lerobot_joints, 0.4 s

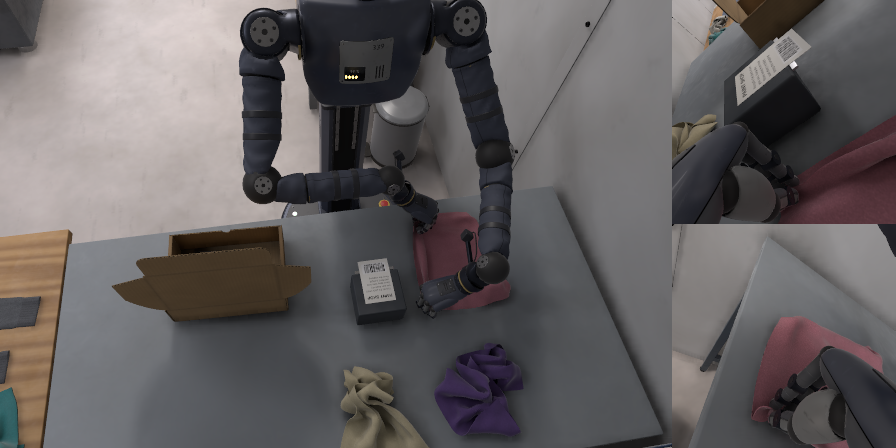R joints 52 11 -94 101 37 -51 23, 346 145 18, 0 0 -100, 27 96 0, 0, tips 15 39 125, 21 52 126, 3 52 125, -13 47 122, -28 49 110. L joints 43 18 -36 60 71 -77 -71, 584 117 18, 0 0 -100, -6 100 0, 0, tips 14 -38 125, 21 -50 126, 3 -52 126, -13 -47 121, -28 -49 109. Torso joints 798. Base. Camera 987 -211 1196, -49 9 -87, 14 99 3
{"right_j1.pos": 52.0, "right_j2.pos": 11.2, "right_j3.pos": -94.2, "right_j4.pos": 100.5, "right_j5.pos": 37.3, "right_j6.pos": -51.3, "right_j7.pos": 22.8, "right_grip.pos": 0, "right_thumb_x.pos": 14.8, "right_thumb_y.pos": 39.2, "right_thumb_z.pos": 125.3, "right_index_x.pos": 21.0, "right_index_y.pos": 52.1, "right_index_z.pos": 126.2, "right_middle_x.pos": 3.5, "right_middle_y.pos": 51.9, "right_middle_z.pos": 125.2, "right_ring_x.pos": -12.6, "right_ring_y.pos": 47.2, "right_ring_z.pos": 121.9, "right_little_x.pos": -27.9, "right_little_y.pos": 48.8, "right_little_z.pos": 109.5, "left_j1.pos": 42.6, "left_j2.pos": 18.1, "left_j3.pos": -36.3, "left_j4.pos": 60.3, "left_j5.pos": 70.7, "left_j6.pos": -76.9, "left_j7.pos": -71.1, "left_grip.pos": 0, "left_thumb_x.pos": 13.8, "left_thumb_y.pos": -38.4, "left_thumb_z.pos": 125.2, "left_index_x.pos": 21.4, "left_index_y.pos": -50.3, "left_index_z.pos": 125.7, "left_middle_x.pos": 3.4, "left_middle_y.pos": -51.7, "left_middle_z.pos": 125.9, "left_ring_x.pos": -12.7, "left_ring_y.pos": -46.7, "left_ring_z.pos": 121.4, "left_little_x.pos": -27.9, "left_little_y.pos": -48.8, "left_little_z.pos": 109.0, "t1.pos": 797.7, "forward.pos": 0.0, "left.pos": 0.0, "turn_left.pos": 0.0}

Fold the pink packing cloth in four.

{"right_j1.pos": 54.9, "right_j2.pos": 12.3, "right_j3.pos": -92.1, "right_j4.pos": 107.0, "right_j5.pos": 37.3, "right_j6.pos": -54.7, "right_j7.pos": 23.2, "right_grip.pos": 0, "right_thumb_x.pos": 19.8, "right_thumb_y.pos": 76.7, "right_thumb_z.pos": 105.9, "right_index_x.pos": 18.6, "right_index_y.pos": 29.8, "right_index_z.pos": 115.4, "right_middle_x.pos": 4.7, "right_middle_y.pos": 42.0, "right_middle_z.pos": 119.9, "right_ring_x.pos": -12.6, "right_ring_y.pos": 47.1, "right_ring_z.pos": 121.9, "right_little_x.pos": -27.8, "right_little_y.pos": 48.8, "right_little_z.pos": 109.5, "left_j1.pos": 43.5, "left_j2.pos": 21.0, "left_j3.pos": -35.1, "left_j4.pos": 68.5, "left_j5.pos": 70.4, "left_j6.pos": -80.1, "left_j7.pos": -64.6, "left_grip.pos": 0, "left_thumb_x.pos": 19.9, "left_thumb_y.pos": -74.9, "left_thumb_z.pos": 106.5, "left_index_x.pos": 18.9, "left_index_y.pos": -30.0, "left_index_z.pos": 115.9, "left_middle_x.pos": 4.7, "left_middle_y.pos": -41.0, "left_middle_z.pos": 120.1, "left_ring_x.pos": -12.7, "left_ring_y.pos": -46.7, "left_ring_z.pos": 121.4, "left_little_x.pos": -27.8, "left_little_y.pos": -48.8, "left_little_z.pos": 109.0, "t1.pos": 797.9, "forward.pos": 0.0, "left.pos": 0.0, "turn_left.pos": 0.0}
